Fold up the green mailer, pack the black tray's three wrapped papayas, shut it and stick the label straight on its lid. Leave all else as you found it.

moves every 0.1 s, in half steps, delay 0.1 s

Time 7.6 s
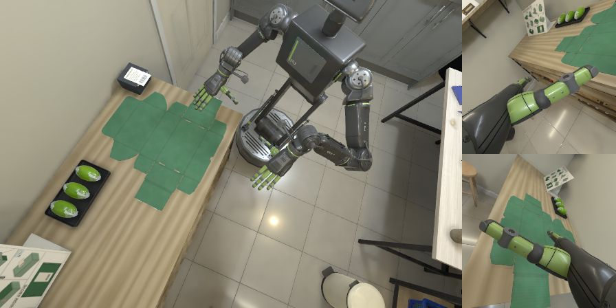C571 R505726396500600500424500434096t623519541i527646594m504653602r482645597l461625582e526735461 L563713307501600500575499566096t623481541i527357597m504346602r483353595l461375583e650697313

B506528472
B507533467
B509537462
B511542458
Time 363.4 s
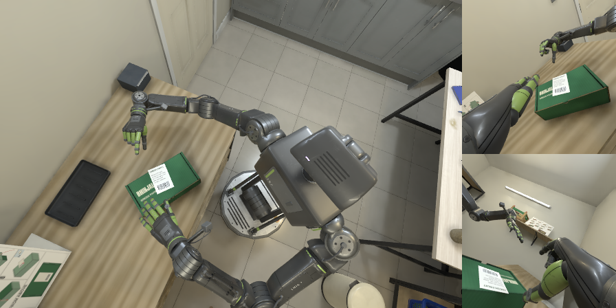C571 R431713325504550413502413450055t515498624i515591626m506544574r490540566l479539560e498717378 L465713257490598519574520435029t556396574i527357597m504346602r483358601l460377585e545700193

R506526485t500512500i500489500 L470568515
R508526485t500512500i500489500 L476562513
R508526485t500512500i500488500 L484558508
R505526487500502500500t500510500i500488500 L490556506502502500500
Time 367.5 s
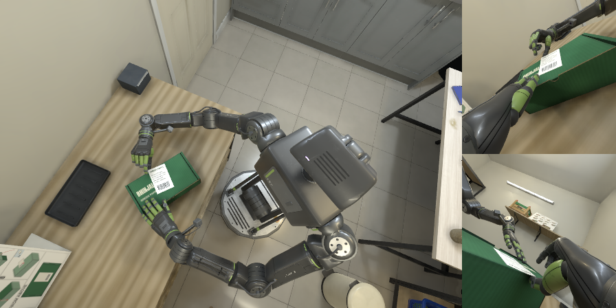C571 R434731308502550413502413450018t514523625i515567625m506543574r490540566l479539560e502728370 L456748261488597521572523435029t556396574i527357597m504346601r483355597l460377585e547716204

R505486495 Lm500506507r500502502l500501500
Rt502509499 Lm500505506r500501501l500500501
Rt502510499 L504506499497500495500m500507507r500502502
Rt502511499 Lm500506506r499500500
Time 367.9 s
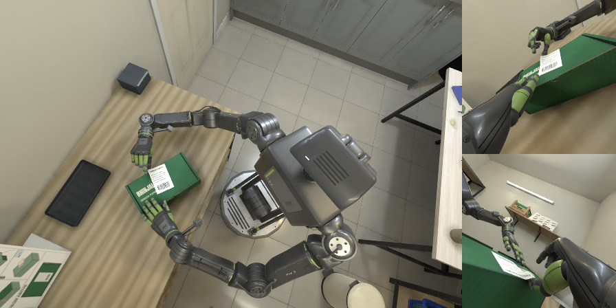C571 R434729308502550414501414450020t514520625i515567625m506543574r490540566l479539560e503728371 L456748261488597521572523435029t556396574i527357597m504346602r483355598l460377585e547716204

Rt502512498 L506506499l500500499
Rt503512498 Lm500506507l500499498
Rt503513498 L506502499
Rt503513498 L504484499l500499499
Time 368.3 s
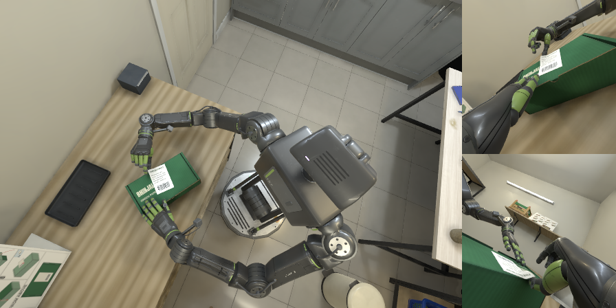C571 R434729308502550414501414450019t514522625i515567625m506543574r490540566l479539560e503728371 L456748261488597521572523435029t556396574i527357597m504347602r482355597l460378586e547716204

Rt503513498 L504470499m500506506r501501500
Rt503512497 L501470502r501500500l500498498
L496476509m501499499l499498497
L481486528500498498500m501495495e474478524
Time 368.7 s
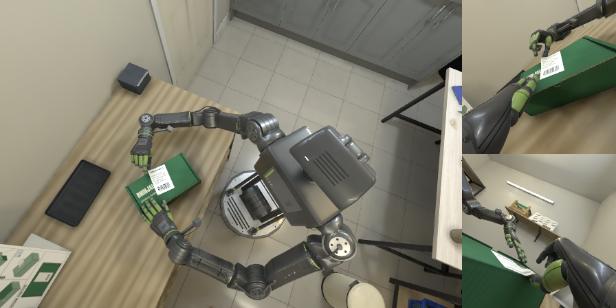C571 R434729307502550414501413450013t516527624i515567625m506543574r490540566l479539560e503728371 L456744261490597520573521435026t556396574i527357597m504353608r483356598l460377585e545714203

Rt501507498 L466492545500496498500m500495495e460466538
Rt501505499 L457494558500496498500m500496496e453456548
L455496557500496500500e455452551
Rt501503499 L467496543502496500500e465458541
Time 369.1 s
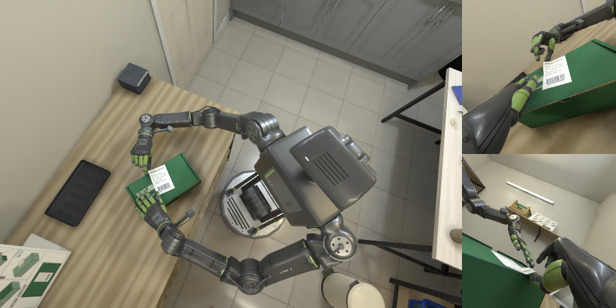C571 R434729307502550413501413450011t516530624i515567625m506543574r490540566l479539560e503728371 L449743270491598520574520436029t556396574i527357597m504347603r483355597l460377585e538708210

Rt500503499 L482498524e479472528
Rt499501500 L493502511e490484514
Rt498500500 L500510502e496494507
Rt499499500 L502516499e499500506
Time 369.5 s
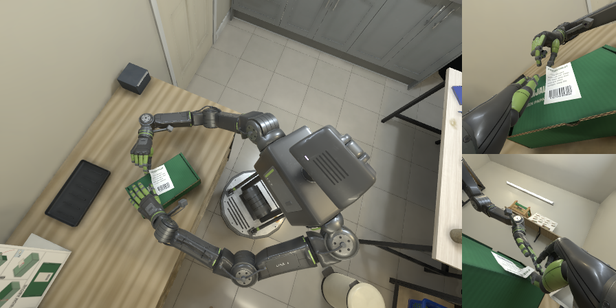C571 R434729308502550413501413450010t516530623i515567625m506543574r490540566l479539560e503728371 L444743277491597521575520438029t556396574i527357597m504346602r483355597l460377585e533701216

Rt499499500 L504522499e499502506
Rt499498500 L504528501e498500508
Rt499498501 L504526501r500500499e498500508
Rt499498501 L504520499r499501500
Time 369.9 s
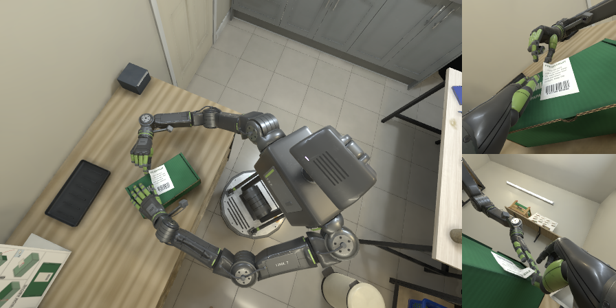C571 R434728307502550413501413450012t515529624i515567625m506543574r490540566l479539560e503728371 L444747277490597521575522438030t556396574i527357597m505344600r483354596l460377585e533701216

Rt500498501 L504516499m499504504r499503503l500499499
Rt501498500 Lm499505505r499502502
Rt501498500 Lm499505506r499502503
Lm499504505l501501500
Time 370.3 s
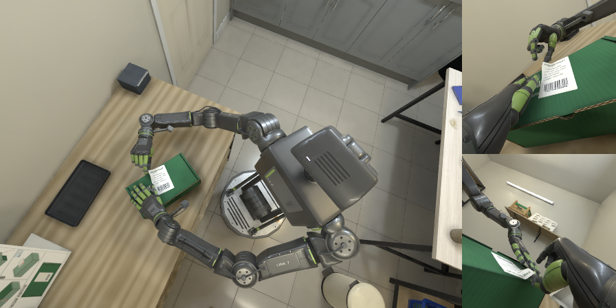C571 R434728307502550413502413450014t514526624i515567625m506543574r490540566l479539560e503728371 L443749277487597523575524438031t556396574i527356596m505343597r483352593l460376584e533702216

L505516497i500501502m499506508r499503504
L504520499m499505506r499504505l500500499e495494513
R505498497 L506520499m499507508r498505506l500502501
R506498493t502499500 Li499504504r498505507l500501500
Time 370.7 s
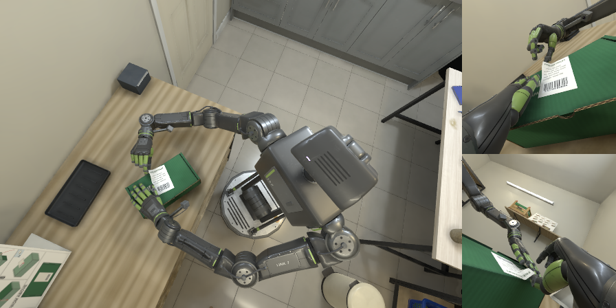C571 R435728307502550413502413450015t514526624i515567625m506543574r490540566l479539560e503728371 L443749277487596523575525438032t556396574i527355595m505343597r483352593l460376583e533702216

R506498491 Li499503502m499508509r498506507l500501501
R509498490 Li500503503r499507508l500499500
R509498488 Li500502502r499506507l501502503
R509498488t504501501 L507518498493500488500i500502503m499508509r499507508l501502503
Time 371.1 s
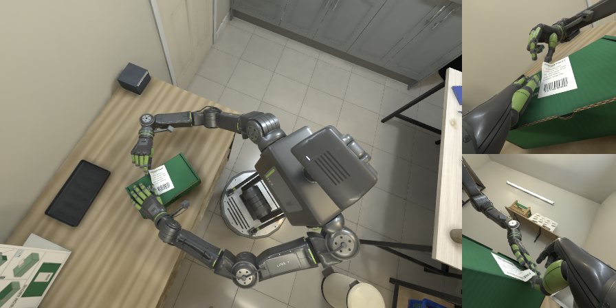C571 R435728307502550413502413450016t513524624i515567625m506543574r490540566l479539560e503728371 L443749277485596524574526439031t556396574i527356596m505344598r482353594l460376583e533702215

R507500487t505502501 Li500502502r499508509l500500501
Rt506504500 Lm499508509
Rt507505500 Li500502502m499508510l500501501
Rt507505500 Lm499509510r499508509
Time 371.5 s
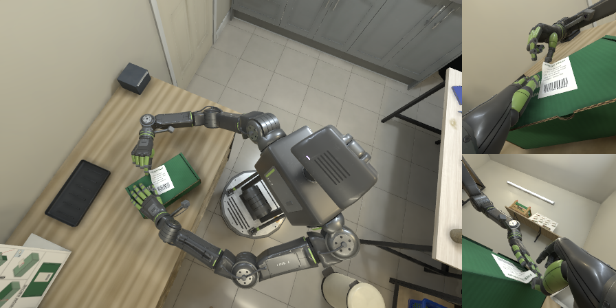C571 R436728306502550414502414450017t513523625i515567625m506543574r490540566l479539560e504728371 L443749277485596523574527439030t556396574i527357596m505344599r482353595l460376584e533702215

R506500493t507505500 Li500502503m499510511l500501500
R502500499497496505500 Lr499508509l500500501
R499500504496494509500t506505500 Li500502502m498511511l500501501
R496498507493494511500 Lm498511512r499508508l500500501
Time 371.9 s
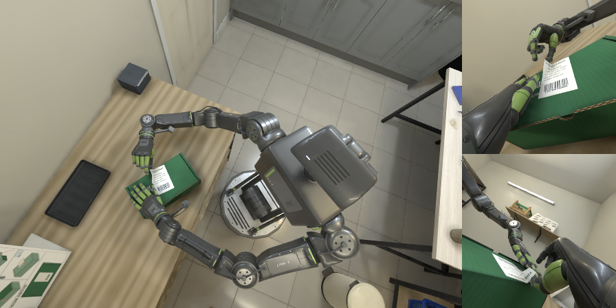C571 R436728306502549413505413451015t518526625i515567625m506543574r490540566l479539560e502728370 L443749277485596524574527439030t556396574i527357597m505345600r482354596l460377585e533701215

R498498510492494515500 L507522496
R500498510491492520500t499501499 Li500501501m498512512r499508508
R500500508490490526500t497500499 Lm498511512r499510509
R501500506489488530500t495498499 Lm498512512r499510510
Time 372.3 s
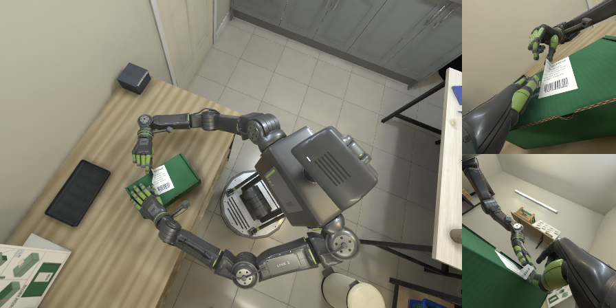C571 R436728308502544410519412457011t521530624i515567625m506543574r490540566l479539560e499728366 L443749277485596524574527438030t556396574i527357597m504345600r482354596l460377585e533701216

R501502504489488530500t495496500 Li499501501
R503502503487488528500t496496500 Lm499513513r499510510
R504502501487488528500 Lr499510510
R504502501489488530500 Li500501501m499513513
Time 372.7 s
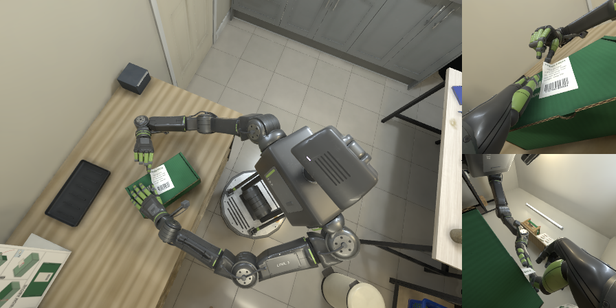C571 R436729309500537407538414466013t516527624i515567625m506543574r490540566l479539560e496726362 L443749278485596524574527438029t556396574i526358598m504345601r482355597l460377585e533701216

R504502499489488530500 Lr500510510
R504502499489488528500e469474484 Lr500510511
R502502500490488526500e469462499 Lm499514513
R501500502494494517500
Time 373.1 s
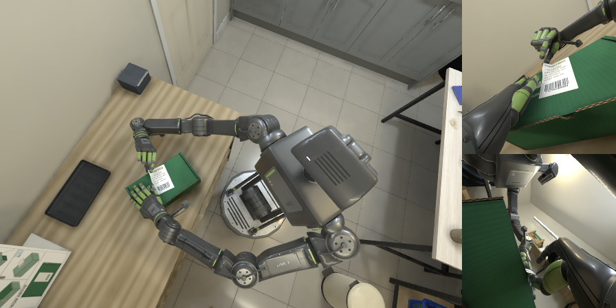C571 R436729308502528404559422478014t515526624i515567625m506543574r490540566l479539560e490723357 L443749278485596524574527439029t556396574i527358598m504346601r482355597l460377585e533701216

Li500500501r499509509
hold
Li500499499m499514513
Lr499509509
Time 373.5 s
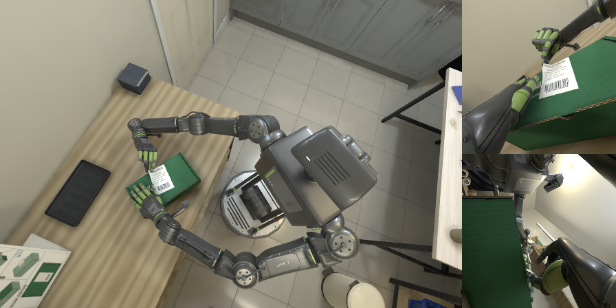C571 R436729309502526403565426482014t515526624i515567625m506543574r490540566l479539560e488720358 L443748278484596524574527439029t556396574i527357598m504346601r482355597l460377585e533702215

hold
R500500498 Lr500510509
hold
Lm499514514
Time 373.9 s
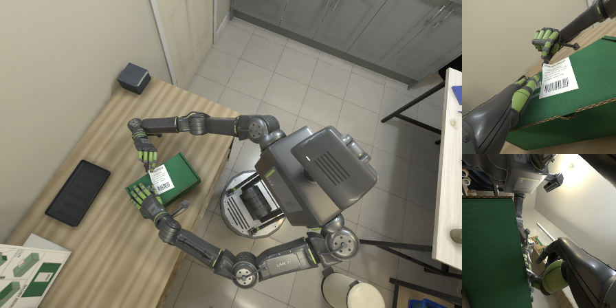C571 R436730309502526403565426482014t515526624i515567625m506543574r490540566l479539560e488720358 L443748278485596524574527439029t556396574i527357597m504346601r482355597l460377585e533702215

hold
R502498499 Lr499510510
hold
R503498497
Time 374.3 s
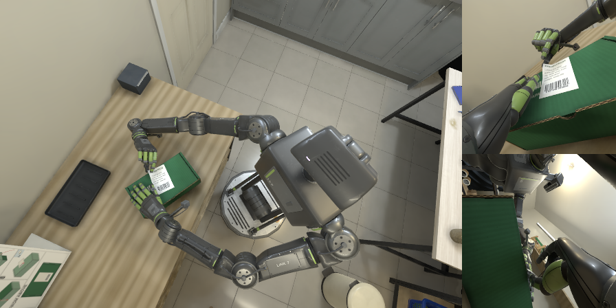C571 R436730309502526403565426482014t515526624i515567625m506543574r490540566l479539560e488720358 L443748278485596524574527439029t556396574i527357597m504346601r482355597l460377585e533702215

R502496492502502500500 Lm499515514
R503496488502504499500
R503496488502506499500
R505498489502504500500
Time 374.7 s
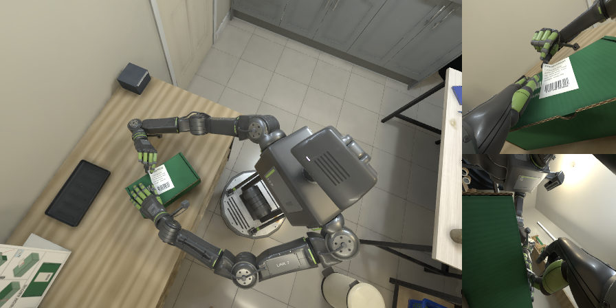C571 R436729307501527404564426480014t515526624i515567625m506543574r490540566l479539560e490721359 L443748278485596524574527439029t556396574i527357597m504346602r482355598l460377585e533702215

R509496490
R509496488502500500500 Lm499515514r500509510
R509498488
R509498490502500500500
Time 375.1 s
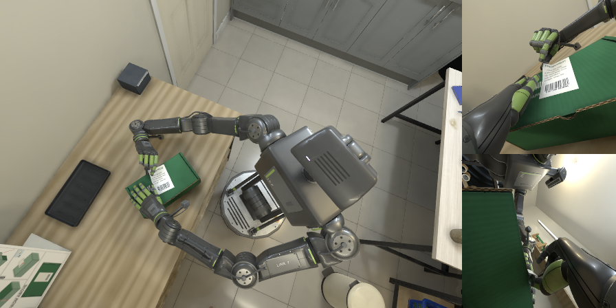C571 R438729305499528404564427478014t515526624i515567625m506543574r490540566l479539560e492723360 L443748278485596524574527439029t556396574i527357597m504346602r482355598l460377585e533702215

Lr499508509
Lr499509509
Lr499509508
Lr499509509
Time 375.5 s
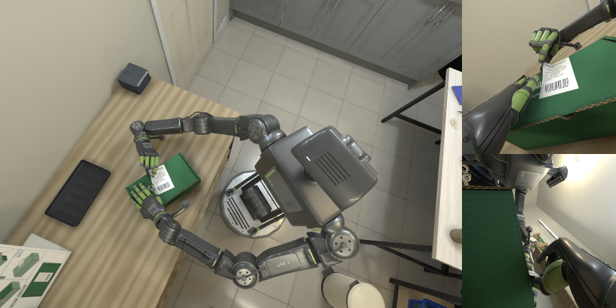C571 R438729304499529404564427477014t515526624i515567625m506543574r490540566l479539560e492724361 L443748278484596524574527439029t556396574i527357597m505346602r482355598l460377585e533702215

Lm498516514r499508508
Rt500503500i500496500 Lr499509509
R500500500502498509500 Lr500509508
R502502500504494517500t500503501i500496500
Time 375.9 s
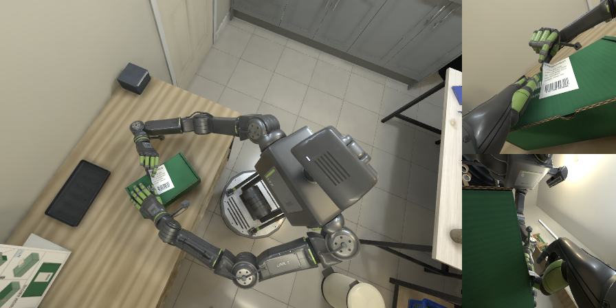C571 R438729304499529404565427477012t515527624i515566625m506543574r490540566l479539560e492723361 L443748278484596524574527439029t556396574i527357597m504347602r482355598l460377585e533702215

R501502502505492520500t500502501i500497500 L510524494
R501502502504494519500t500503500 Lr500509509
R502500500504494519500t500503499i500496499 Lm499516515
R502500500504492519500t500510497i501490497m500500498r500500498l500501498 Lr500510509
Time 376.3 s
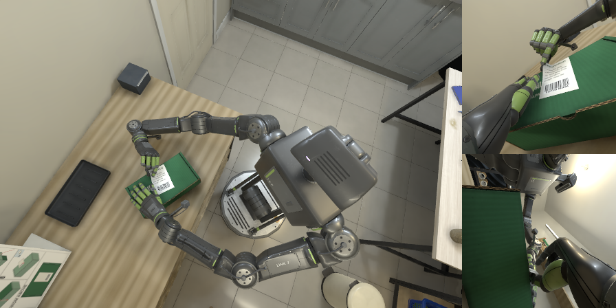C571 R438730304499531405574437479008t515530625i516562625m506543574r490540566l479539560e490721360 L443748278485596524574527439029t556396574i527357597m504347602r482356598l460377585e533701215

R501500502504492519500t500503499i500497499m501500500r500500499l500501500e489482502 Lr500509509
R501502502505494520500t501506499i501495499m500500498r500500498l500501498
R501502502506494518500t501506499i501495499m500500497r500500497l500500497
R502500500504494517500
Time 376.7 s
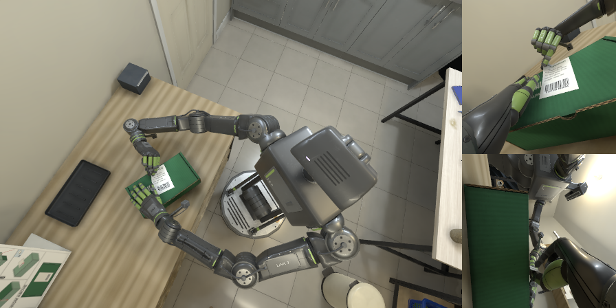C571 R438731305499534406584449481000t516536623i516556624m507543573r490540565l479540559e488718360 L443748278485596524574527439029t556396574i527357597m504346602r482356598l460377585e533701215

R502500499t499497501i499504501m500500502r500500502l500499502
Rt499500500i499500500m500500501r500501501l500500501
Rt499499500i499501500m500500498r500501499l500501499
Rt500495501i499505501m500500502r500500502l501500502
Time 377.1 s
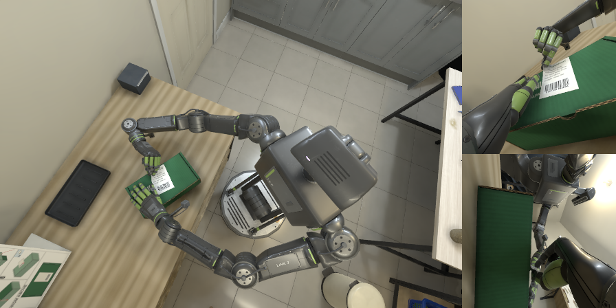C571 R438731305499536407588456482000t515537623i516556624m506543572r490540564l478539558e487718360 L443748278485596524574527439029t556396574i527357597m504346602r482356598l460377585e533701215

R502498500t500496501i500500501
R499500504t500497501
R497502505
Ri500496500
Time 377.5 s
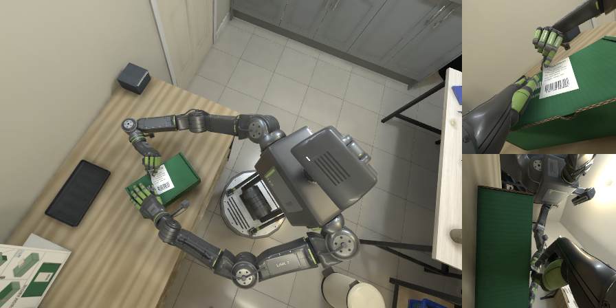C571 R438731305499536407588456482001t515534624i516557625m506543574r490540566l479539560e487717360 L443748278485596524574527439029t556396574i527357597m504346601r482355597l460377585e533701216

hold
R501498504i500496500
Rt500501500
Rt501514496i502488495m500500498r500500498l500500498 Lm499517516
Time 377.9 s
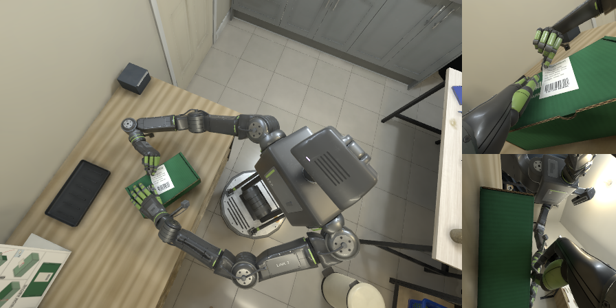C571 R438732306499536407588456482001t515533624i516554626m506543574r490540566l479539560e487717360 L443748278485596524574527439029t556396574i527357597m504346602r482355598l460377585e533701215

Rt503526490i505477488m500500497r500500497l500500497
Rt504532485i506471482m500500497r500500497
Rt503529486m500500497r500500497l501500497 Lr500508509
Rm500500497r500500497
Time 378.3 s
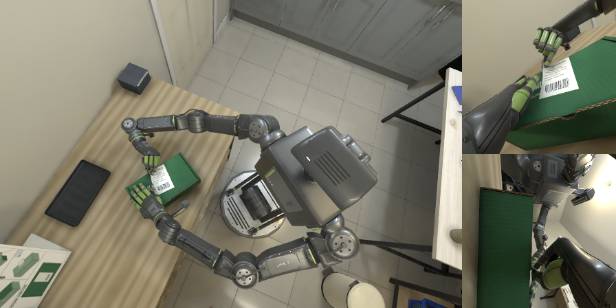C571 R438731306499535407588456483000t515538623i517551624m506543572r490540563l479539557e487717360 L443748278485596524574527439029t556396574i527357597m504346602r482356598l460377585e533701215

Rt504527487m500500497r500500497l501501498
Ri506472484m500500497r500500497l500500498 Lt506503499
Rt505527487m500500497l500500498 Lt503502498m499511511
Rm500500497r500501497l500500498 Lt503502499
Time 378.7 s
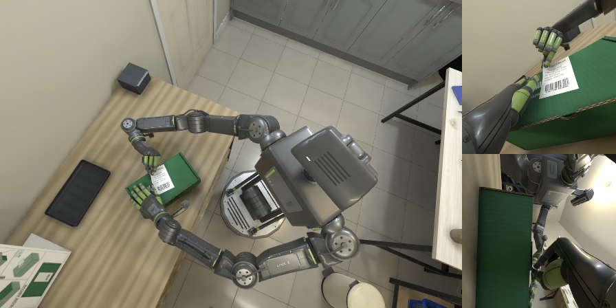C571 R438731306500535406588456483000t514539623i517551624m506543568r490540560l479540555e486717359 L443748278485596524574527439029t557396574i527357597m504346602r482355598l460377585e533701215

Lt503503499
Ri506472483m500501497l500501498 Lt504504499m499512512
Lt505504499
Rr499501499l500501499 Lt509506498m499510510
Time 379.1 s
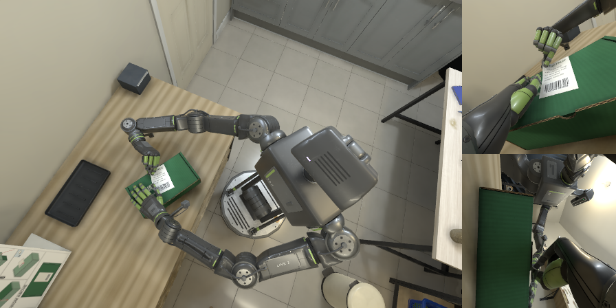C571 R438731306500535406588456483000t514539623i517551624m506544565r490541557l479540552e486717359 L443748277485596524574527439033t561400573i527357597m505346601r483355597l460377585e533701215

Lt512507498
Lt513508498m499510511
Rr500502499l500501500 Lt514509497
Lt514510497m499511511
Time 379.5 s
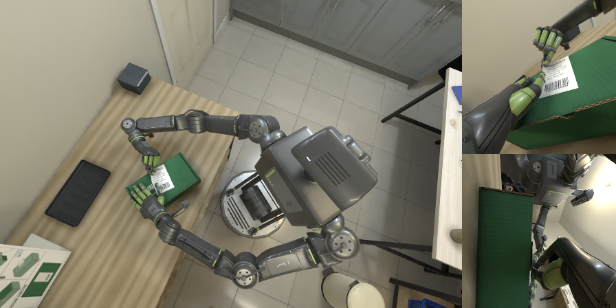C571 R438731306500535406588456483000t514539623i517551624m506545563r490542557l478541551e486717359 L443749277485596524574527439041t573408571i527357597m505345601r483354597l460377585e533701215

Lt513511497
Lt512511496
Lt511511496
R500498498507506496500 Lt511511496
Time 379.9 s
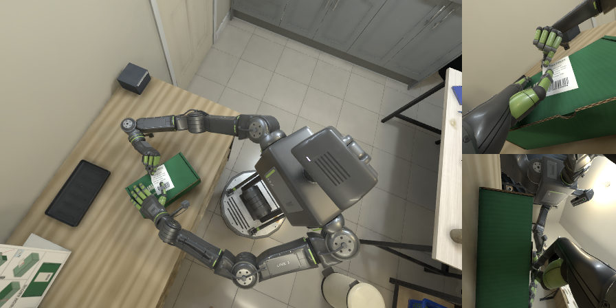C571 R438731306500535406588456483000t514539623i517551624m506545563r490543556l478542551e486717359 L443749277485596524574527439055t591422566i527357597m505345600r483354597l460377585e533701215

R503494495511508490500 Lt510511496
R504490493512508486500 Lt508509494
R504488493512510486500 Lt505505492
R502488490513510489500 Lt504503491
